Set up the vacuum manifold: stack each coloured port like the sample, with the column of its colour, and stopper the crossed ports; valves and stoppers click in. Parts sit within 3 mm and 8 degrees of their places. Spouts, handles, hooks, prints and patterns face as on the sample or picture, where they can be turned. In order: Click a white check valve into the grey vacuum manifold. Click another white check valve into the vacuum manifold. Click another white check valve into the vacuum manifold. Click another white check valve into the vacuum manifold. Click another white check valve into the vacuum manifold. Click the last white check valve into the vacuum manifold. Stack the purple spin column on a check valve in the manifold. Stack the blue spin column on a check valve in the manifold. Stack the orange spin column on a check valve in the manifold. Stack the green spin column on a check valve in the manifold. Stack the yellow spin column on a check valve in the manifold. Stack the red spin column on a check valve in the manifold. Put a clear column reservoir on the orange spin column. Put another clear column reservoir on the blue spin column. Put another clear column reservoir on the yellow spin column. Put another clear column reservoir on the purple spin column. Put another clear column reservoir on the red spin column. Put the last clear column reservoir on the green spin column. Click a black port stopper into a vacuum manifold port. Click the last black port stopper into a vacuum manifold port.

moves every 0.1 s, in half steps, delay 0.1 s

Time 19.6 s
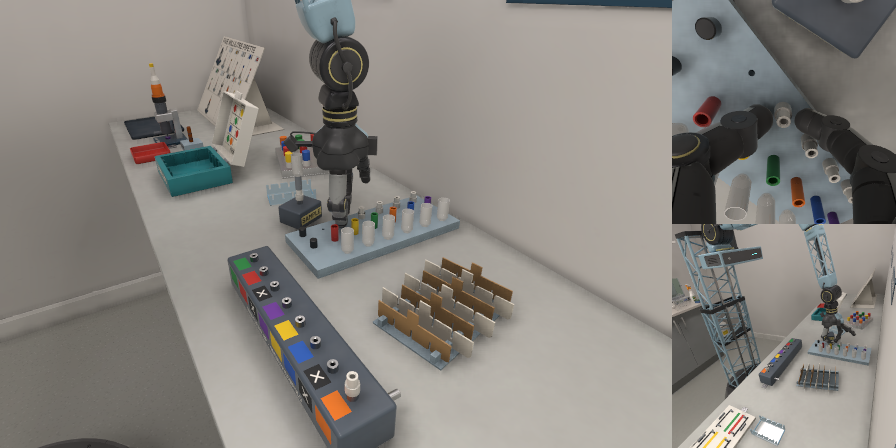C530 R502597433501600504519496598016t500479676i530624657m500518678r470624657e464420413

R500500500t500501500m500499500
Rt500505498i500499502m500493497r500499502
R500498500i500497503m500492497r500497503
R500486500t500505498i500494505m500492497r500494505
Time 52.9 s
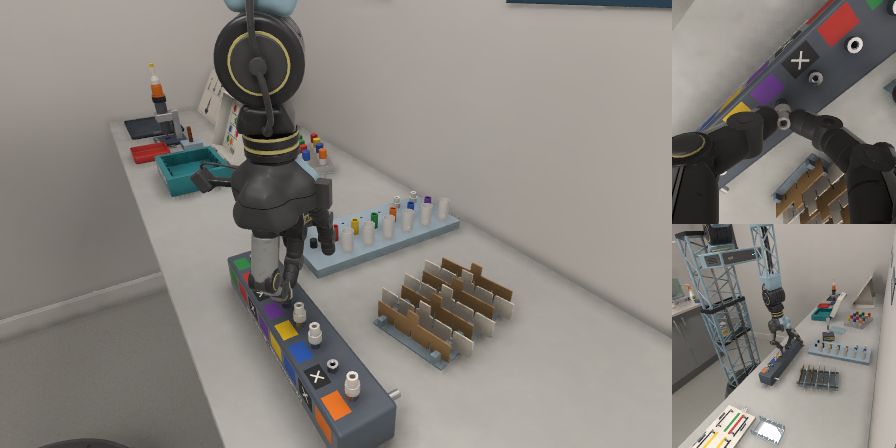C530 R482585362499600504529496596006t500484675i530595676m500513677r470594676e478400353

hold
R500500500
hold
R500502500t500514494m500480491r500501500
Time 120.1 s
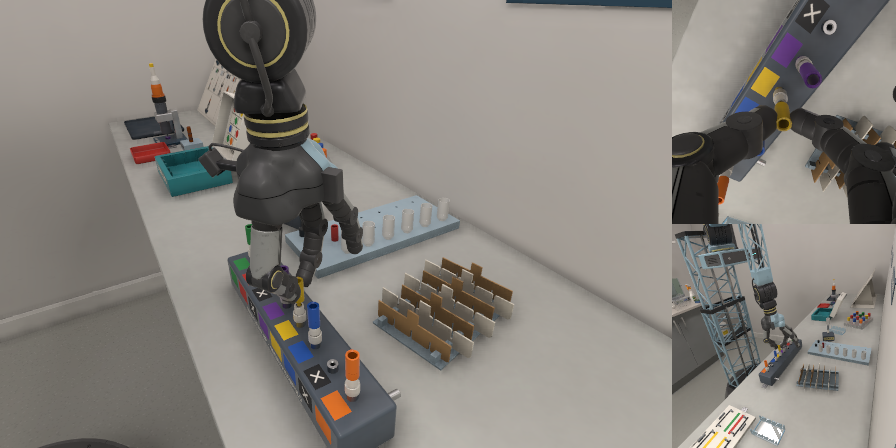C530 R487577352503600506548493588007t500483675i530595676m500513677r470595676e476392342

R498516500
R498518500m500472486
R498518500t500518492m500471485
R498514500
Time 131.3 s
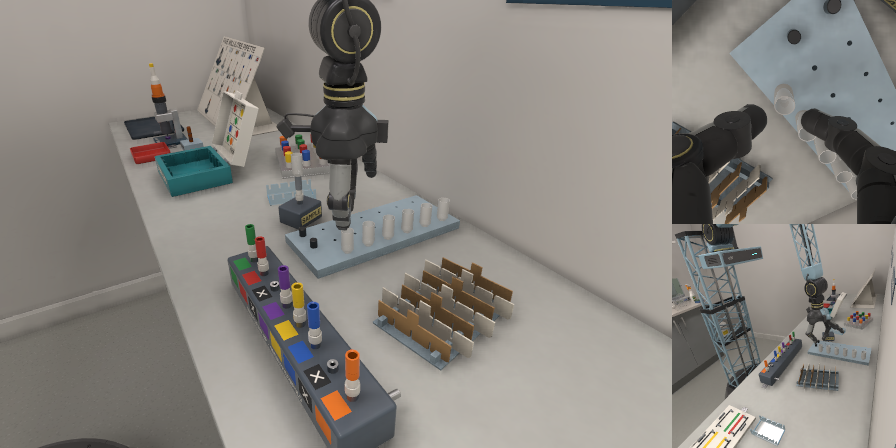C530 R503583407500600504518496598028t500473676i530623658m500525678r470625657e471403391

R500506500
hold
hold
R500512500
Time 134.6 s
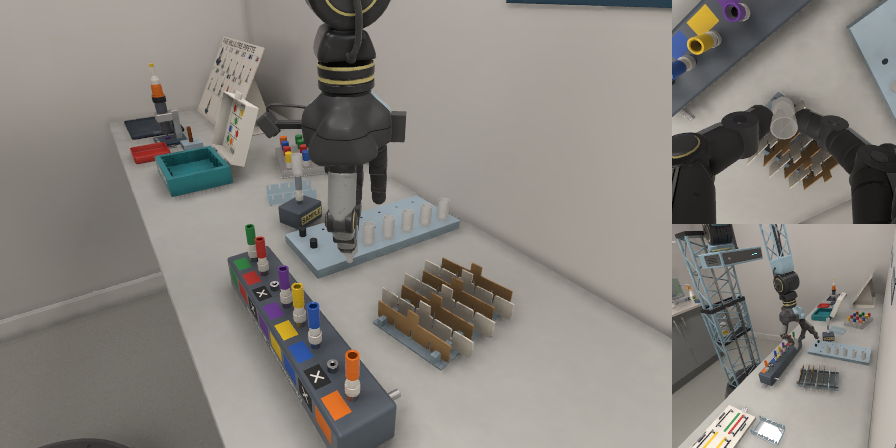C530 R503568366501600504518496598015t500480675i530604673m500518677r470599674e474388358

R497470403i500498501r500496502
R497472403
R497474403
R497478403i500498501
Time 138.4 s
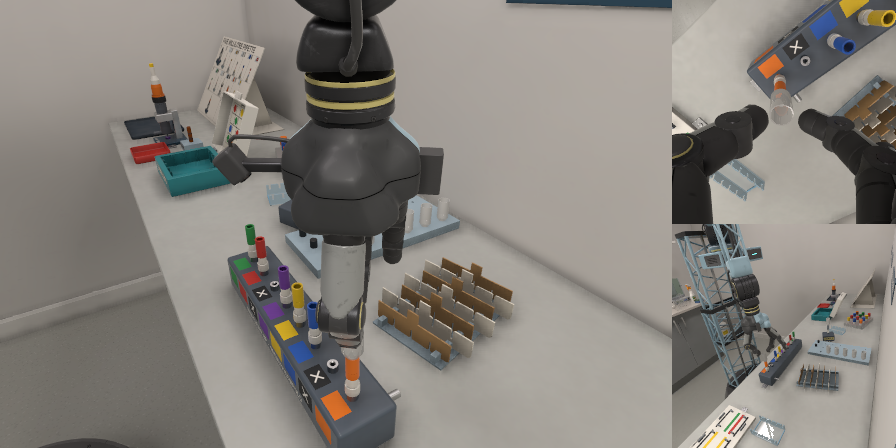C530 R503562326501600504519496598025t500474675i530599675m500523677r470596676e469382322

R510486585t500499501i500516489r500515490
R512504602i500512491m500501501r500513490
R514512609i500507494r500511491
R514518611r500508493
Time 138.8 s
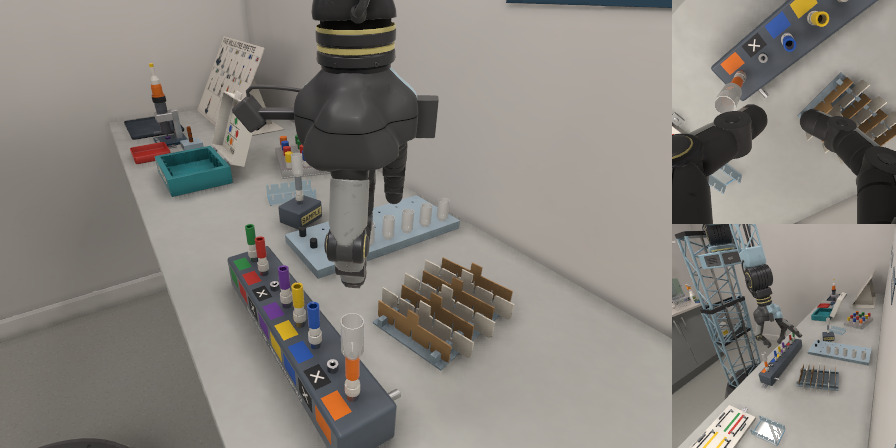C530 R505558342501600504519496598028t500473676i530620661m500524678r470616664e470379335

R514522609i500503498e512522596
R514524609e510526595
R514526611
R514526609
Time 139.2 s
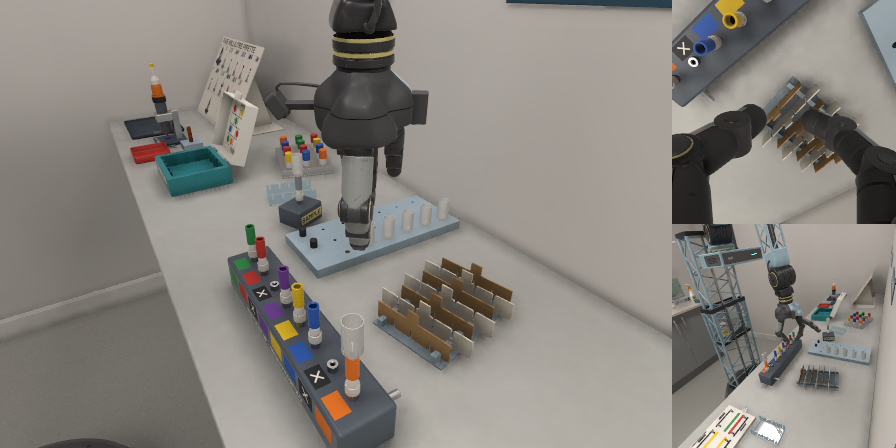C530 R507563365501600504519496598029t500473676i530625657m500525678r470624657e472384355

R513528608
R513530606i500502498
R515532607
R515536605
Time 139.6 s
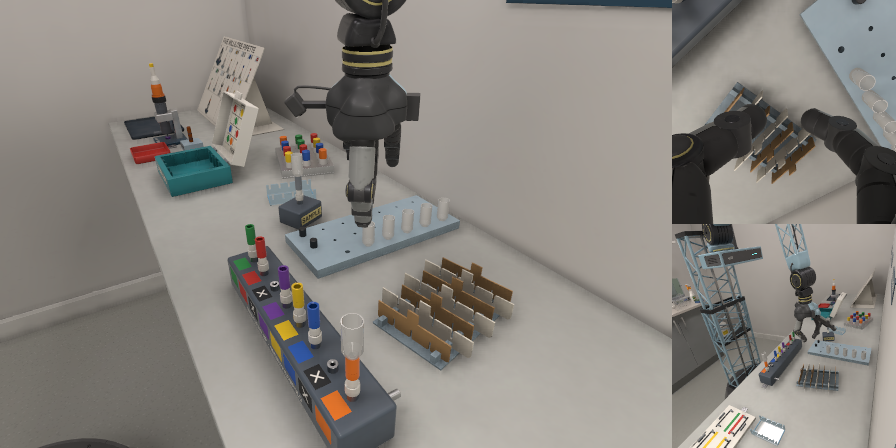C530 R510569387500600504519496598029t500473676i530623659m500525678r470624657e472391373

R514540602
R510548585
R507552564
R504546536
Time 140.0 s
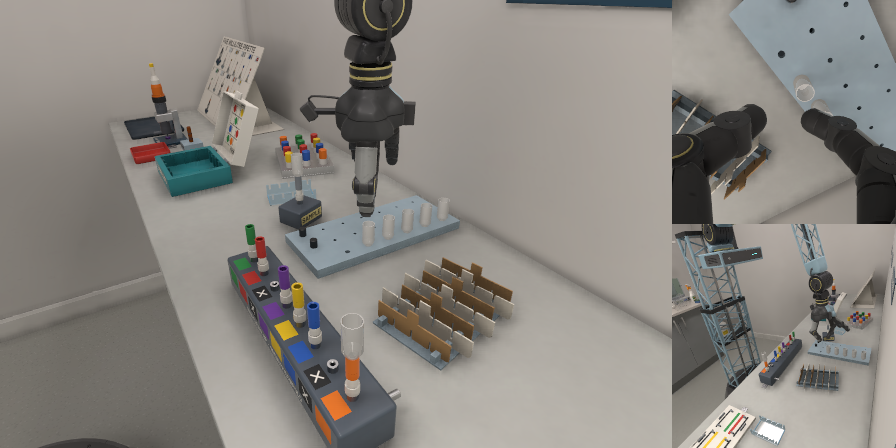C530 R513577408500600504519496598029t500473676i530623659m500525678r470624657e471401389

R502534515i500503497
R501518502
hold
hold
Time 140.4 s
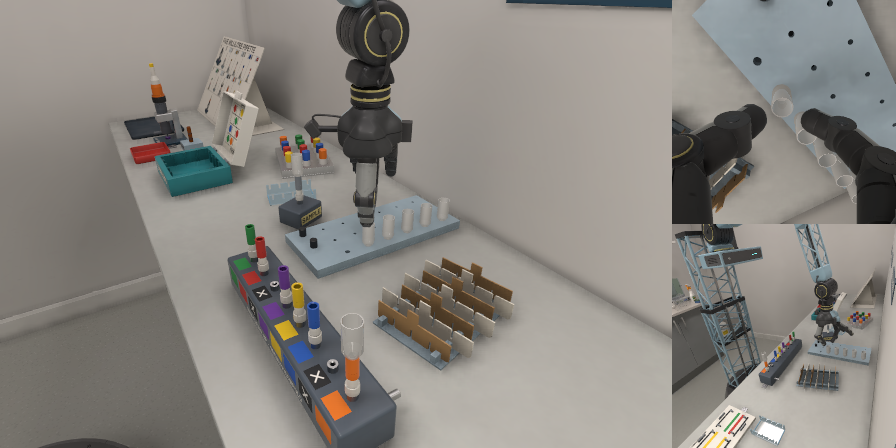C530 R513585413500600504519496598029t500473676i530623659m500525678r470624657e472409393

R498500500
R498502500
R500514500
R502524500
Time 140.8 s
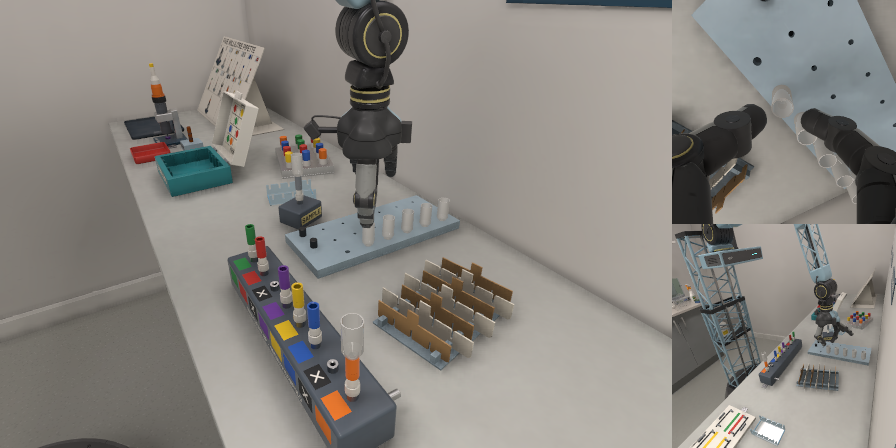C530 R513585413501600504519496598029t500473676i530622659m500525678r470624657e472409392

R500532500
R500530500
R499526498
R502516500
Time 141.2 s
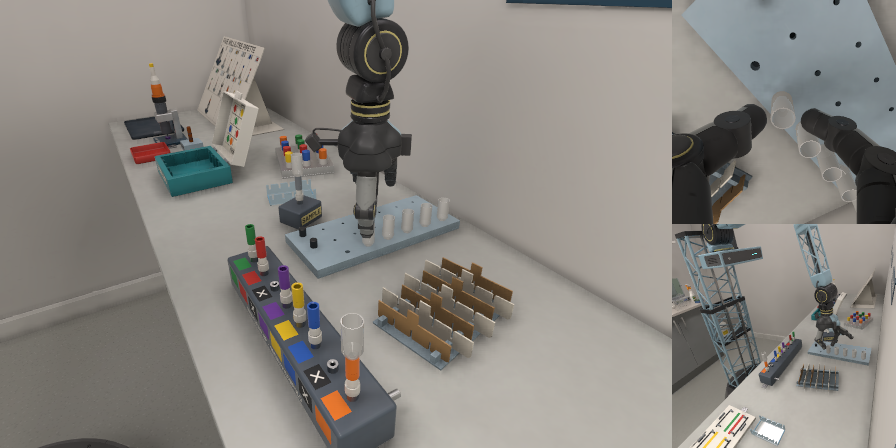C530 R513591413500600504519496598029t500473676i530622659m500525678r470624657e473414393

R502510500
hold
R498500500
hold
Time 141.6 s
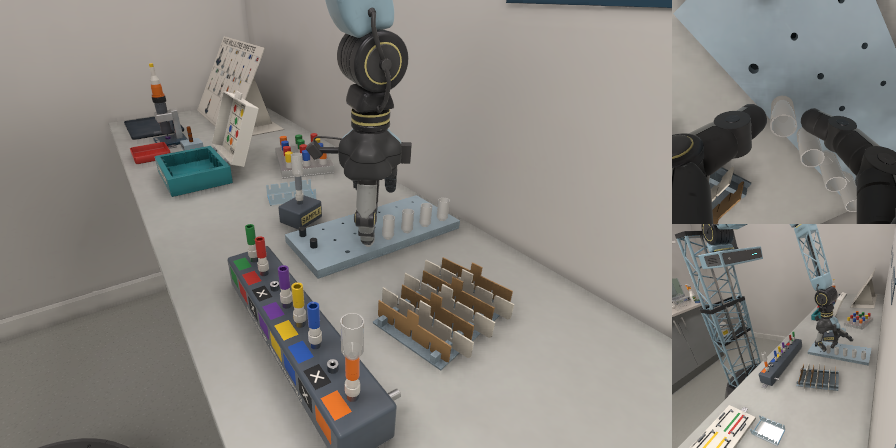C530 R514593413501600504519496598029t500473676i530622659m500525678r470624657e473417393

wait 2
Rt500504500i500502498m500496500
R500502500t500506500m500494500
hold
Rt500503499m500497499
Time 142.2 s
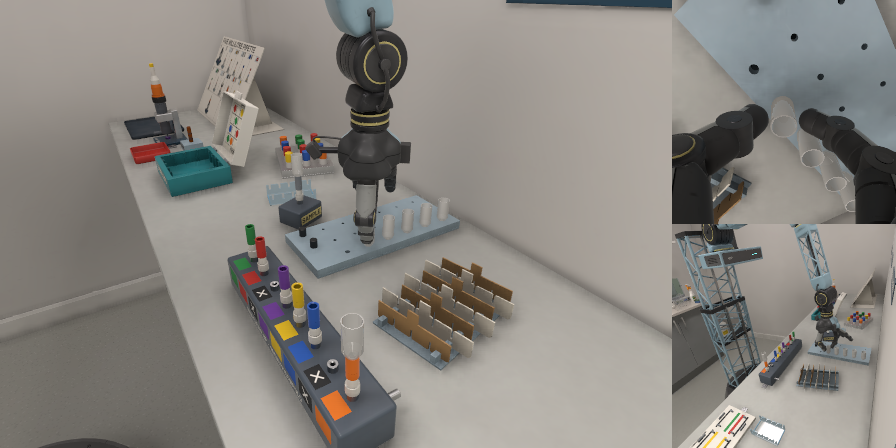C530 R513593413501600504519496598023t500476676i530622660m500522678r470624657e473417393

Rt500508497i500501499m500489496r500497503
R500496500t500513495i500497502m500480492r500493506
R500482500t500516494i500494505m500476490r500493506
R500466498i500493506r500492506
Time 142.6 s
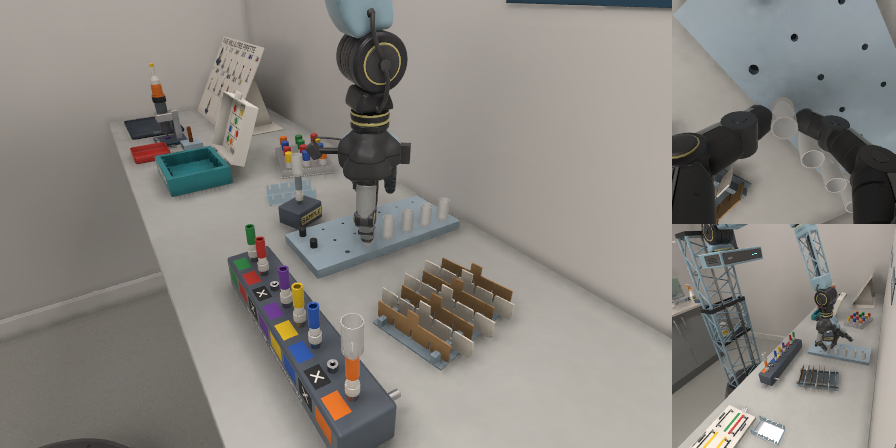C530 R513593413501600504519496598016t500479675i530619662m500518678r470622659e473417393

R499454489i500495504m500477490r500492506
R493450478i500495503r500492506e493446488
R484450455i500496503m500478491r500492505e497442470
R479450433t500514495r500492505e501442455
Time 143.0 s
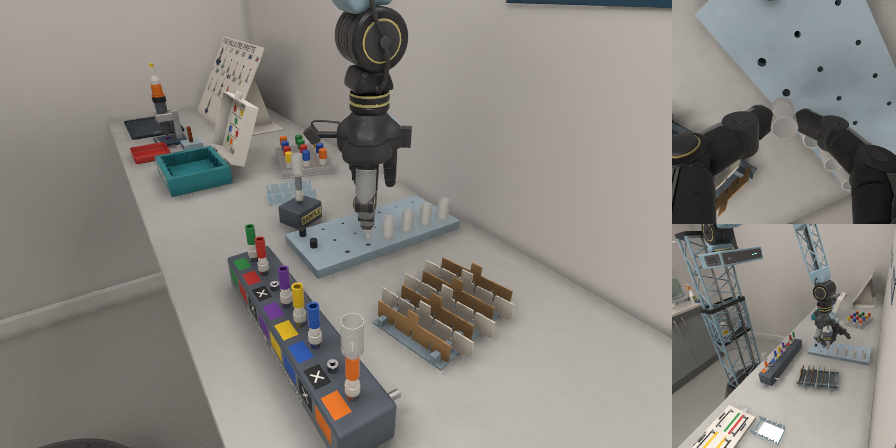C530 R513585411501600504519496598015t500480675i530611668m500518677r470612667e472408391

R475454416m500479491r500492505
R473458409i500501499r500492505
R470460406t500513495r500493504
R470460406m500480492
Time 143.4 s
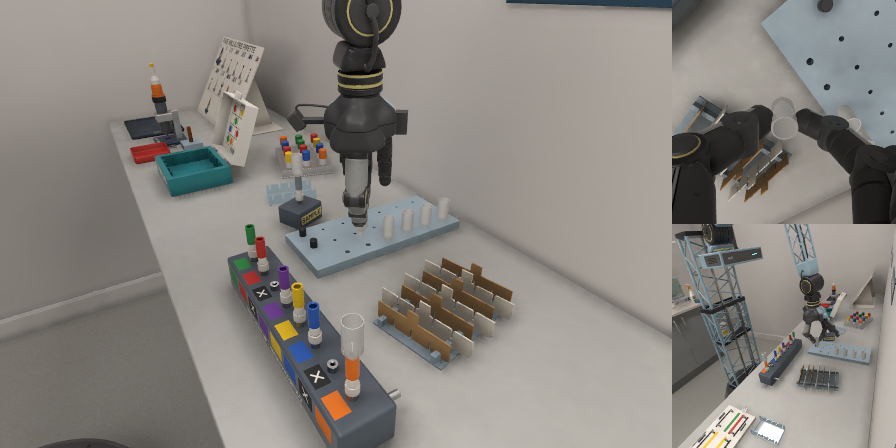C530 R508575395501600504519495598015t500480675i530608670m500518677r470603673e473396380

R472462406
R472464406r500498501
R472464406
R472464406
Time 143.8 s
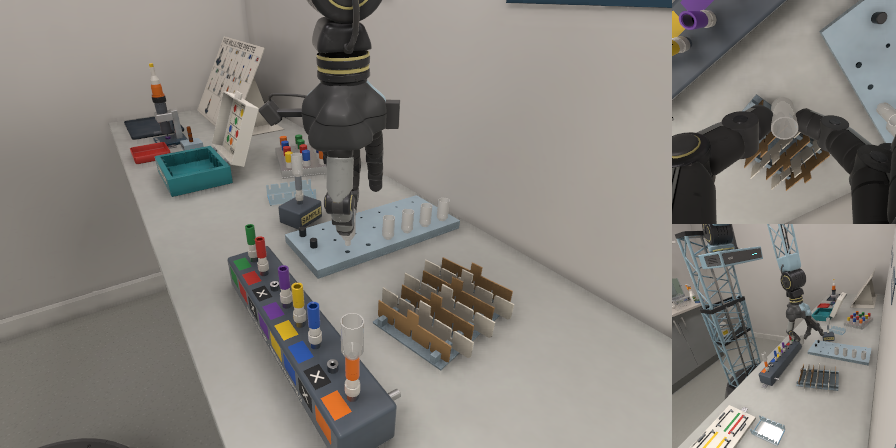C530 R502567375501600504518496598015t500480675i530604673m500518678r470598675e473387364

R470468404
R470472406
R473482411
R476494422
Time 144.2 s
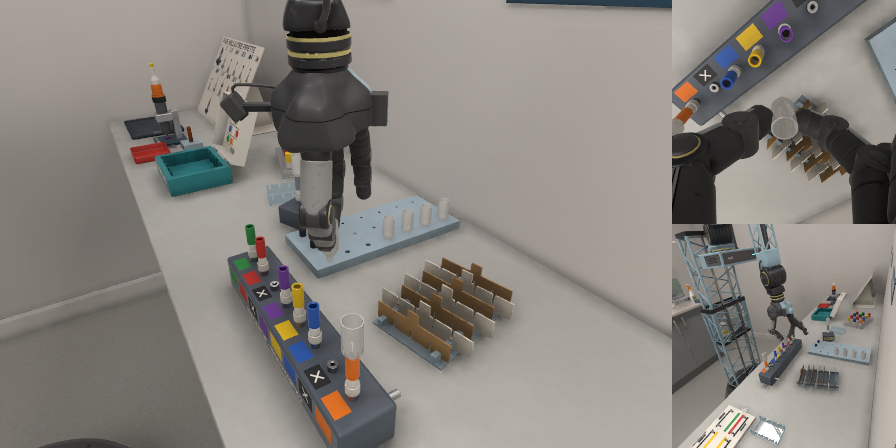C530 R496561356501600504518496598015t500480675i530603673m500518678r470598676e470379347

R483508444
R491514469
R497512489
R499506498
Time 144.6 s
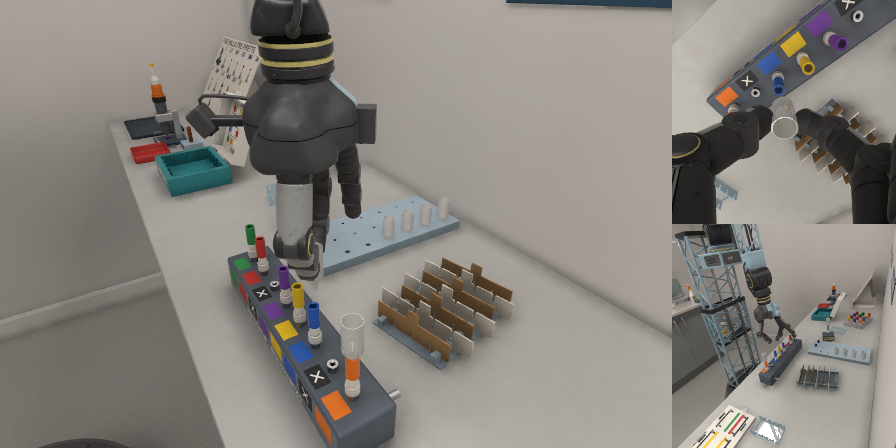C530 R493561343501600504518495598015t500480675i530603673m500518678r470598676e470379336

hold
hold
R500508502
R498518501
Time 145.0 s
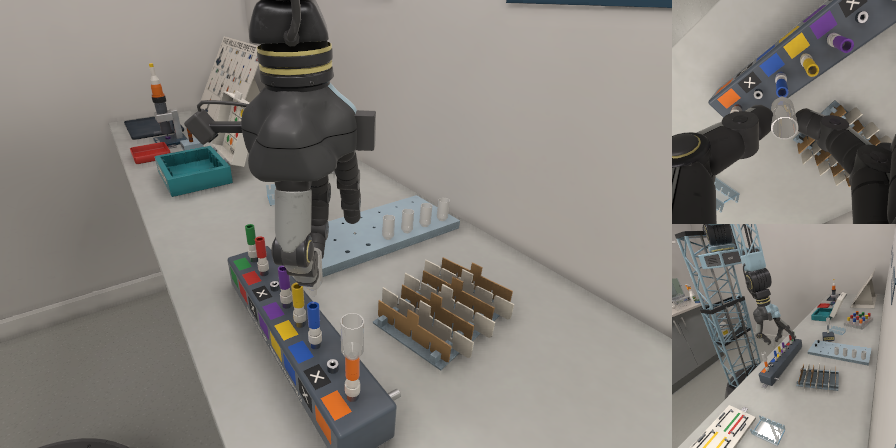C530 R492562343501600504519496598015t500480675i530603673m500518678r470598676e470379336

R498522501
R500518500
R500514500
R498514500
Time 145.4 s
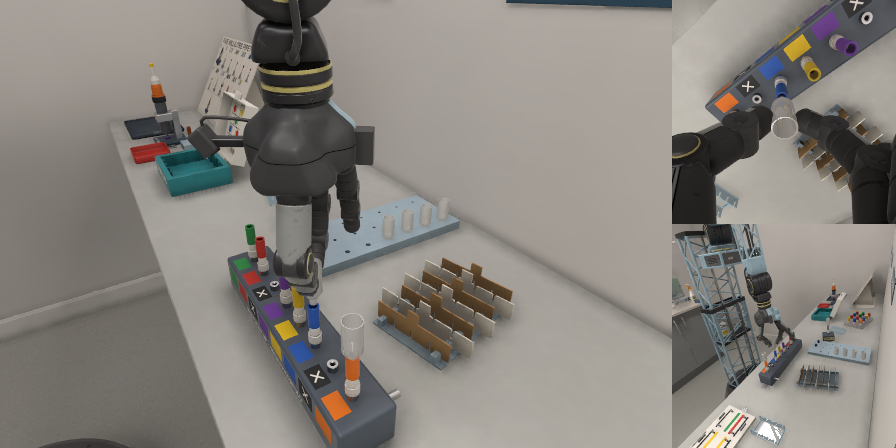C530 R492566343501600504519496598015t500480675i530603673m500518678r470598676e472383337

R498516500
R500520500
R500520500
R498520500
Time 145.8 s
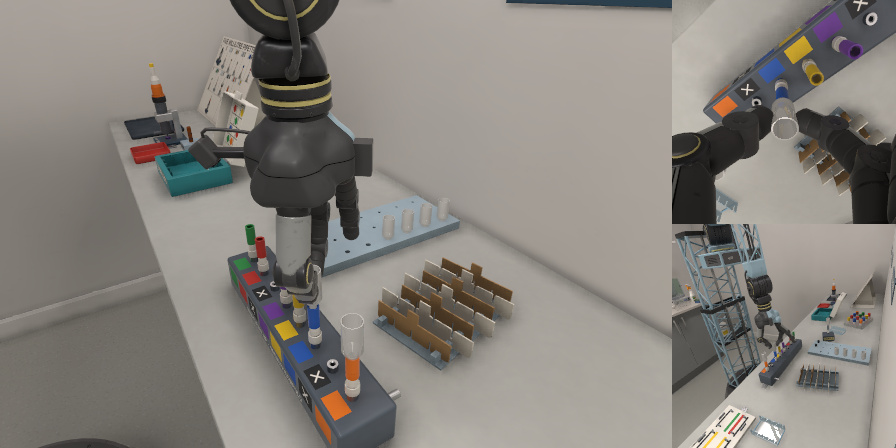C530 R492568343501600504519496598015t500480675i530603673m500518677r470598676e473385337

Rt500513495m500478491r500499500
R498512501
Rt500514495m500476490r500499500
Rr500498500
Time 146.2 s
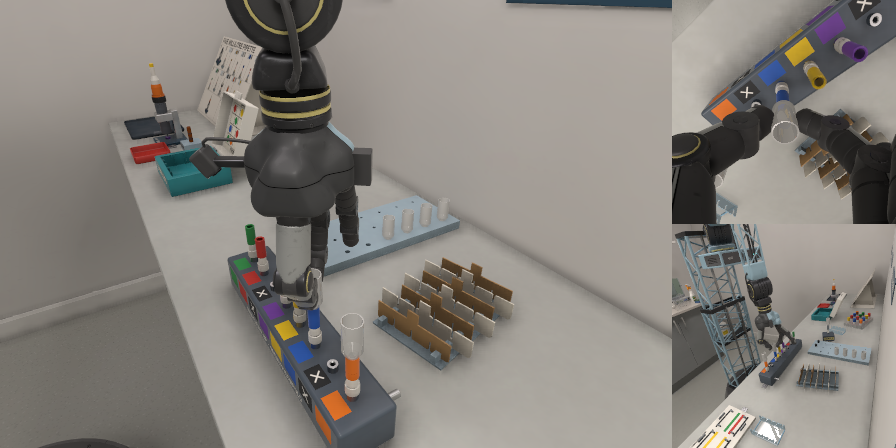C530 R492570343501600504519496598014t500481675i530603673m500518677r470596676e473387337

hold
hold
hold
hold
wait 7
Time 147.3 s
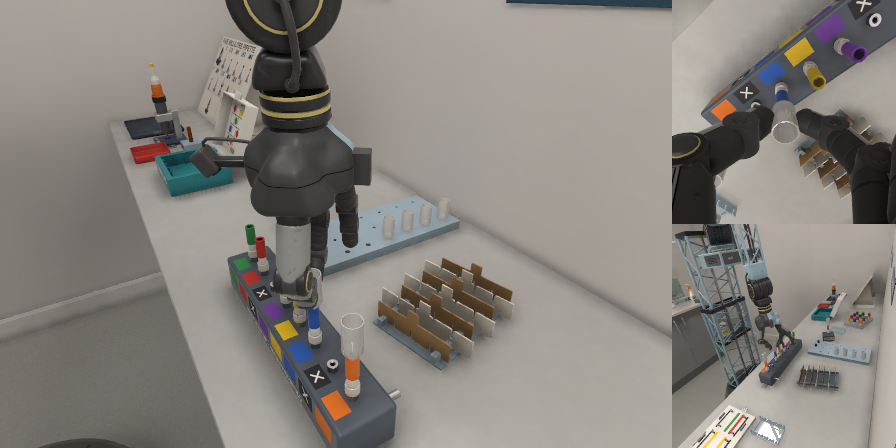C530 R492570343501600504519496598014t500481675i530603673m500518678r470594676e473387337

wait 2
R500504500t500507497i500503498m500487495
R500502500t500501500i500501500m500498500
Rt500499500m500501500
hold
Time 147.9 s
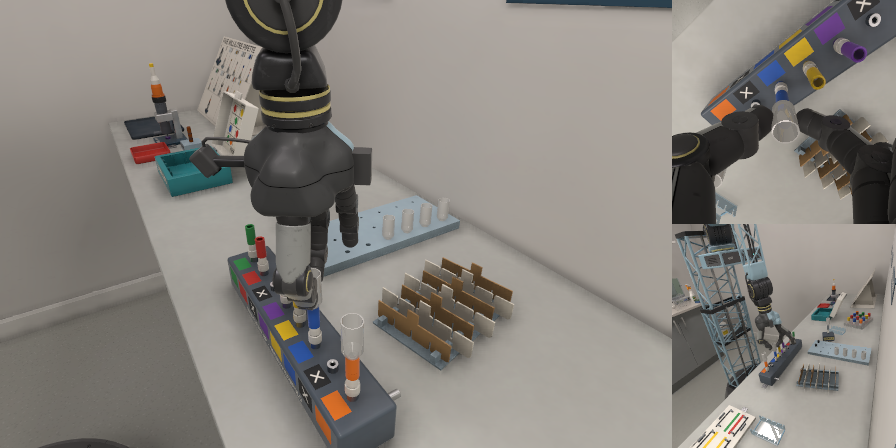C530 R492570343501600504519496598017t500480675i530603673m500520678r470594676e473387337

Rt500499500i500500501
R502498500t500499500i500498501m500500499
R502478500t500495500i500502499m500504500r500504498
R502456500m500505500
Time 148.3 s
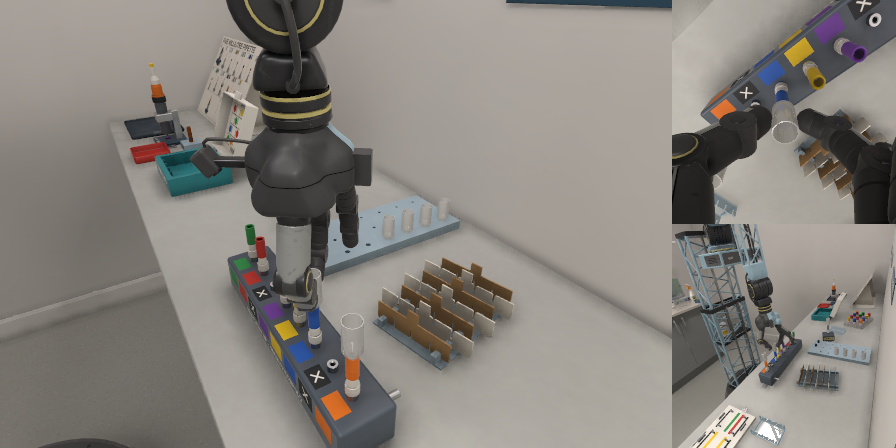C530 R492570343501600504519496598020t500478675i530601674m500521678r470594676e473387337

R501440506i500507496m500504500r500505498
R504436516i500513491m500501500r500513493
R517446539r500516491
R527462564i500515488r500516490
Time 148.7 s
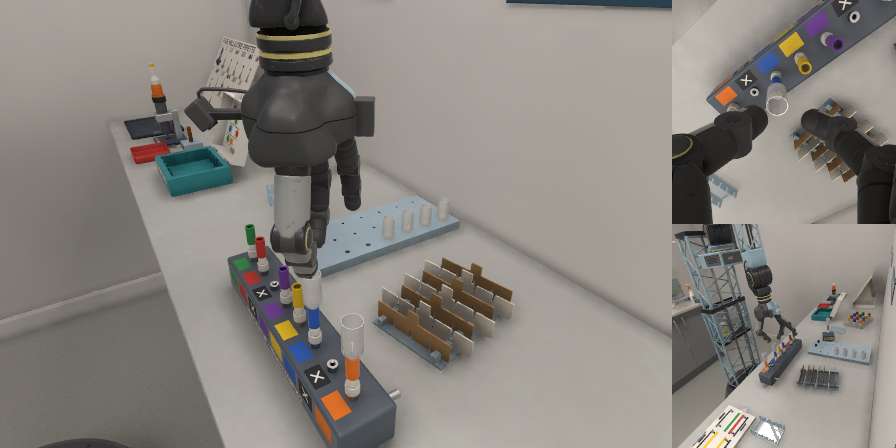C530 R493558345501600504518496598028t500474675i530610669m500525678r470604671e469377338

R535488585i500510492r500513491
R541510592t500499500i500509492r500510492
R541528592i500508493r500508494e515534580
R539536592i500505496r500506496e516542578
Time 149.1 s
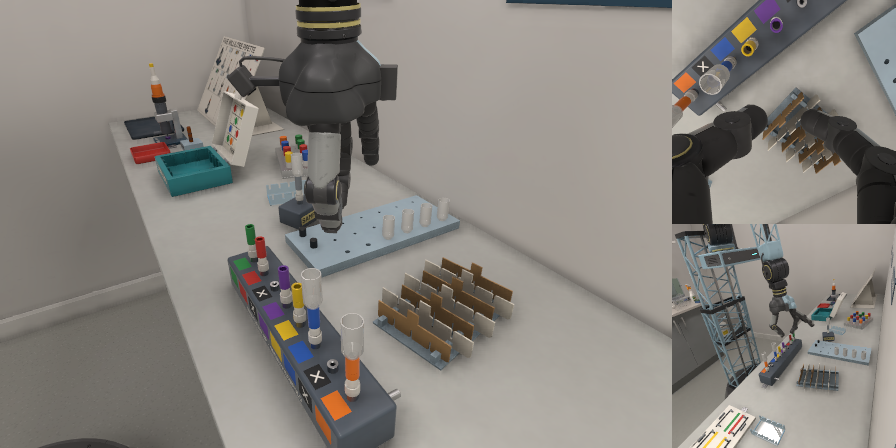C530 R500556363501600504519496598028t500473675i530620661m500525678r470620660e468375351

R537540592i500505496e514546576
R538540590e513550571
R538542588m500501500e511552571
R538544588r500502498e508554568
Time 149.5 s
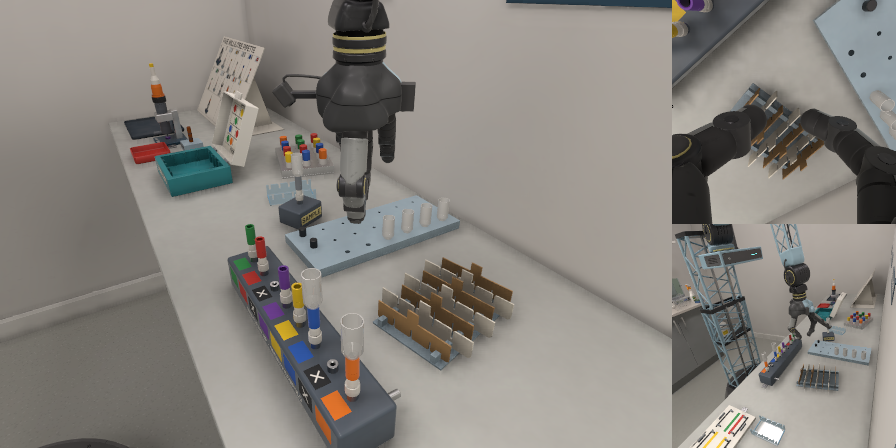C530 R508565382500600504519496598028t500473675i530624658m500525678r470623659e471385367

R538544590e507558565
R538544590i500502498e503556565
R538544588e501560564
R536544587
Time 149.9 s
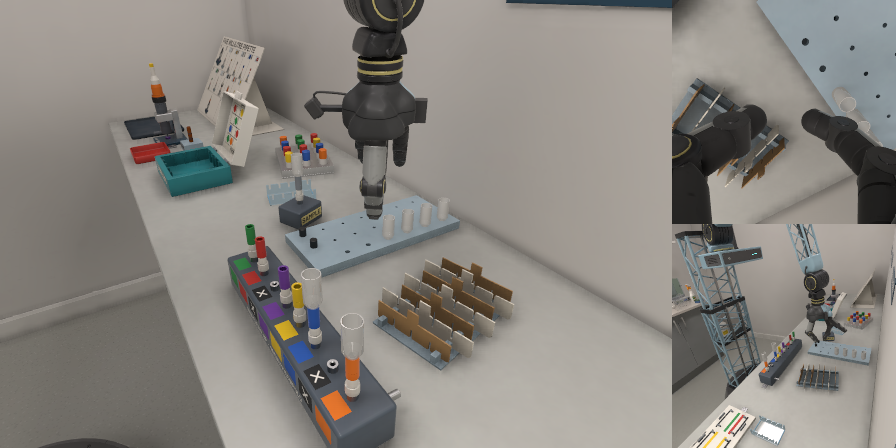C530 R516574400500600504519496598029t500473675i530623659m500525678r470623659e473397381

R534540580
R528536569
R520532546
R512526526
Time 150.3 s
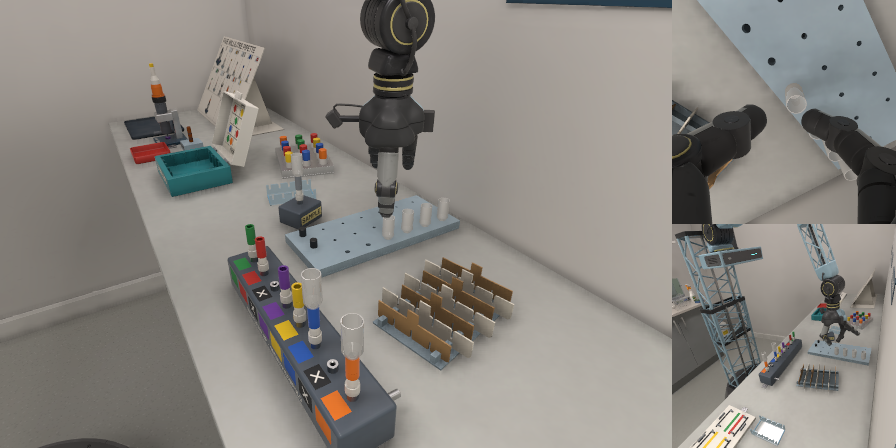C530 R522582416500600504519496598029t500473675i530623659m500525678r470623659e472409392

R506514508
hold
hold
hold
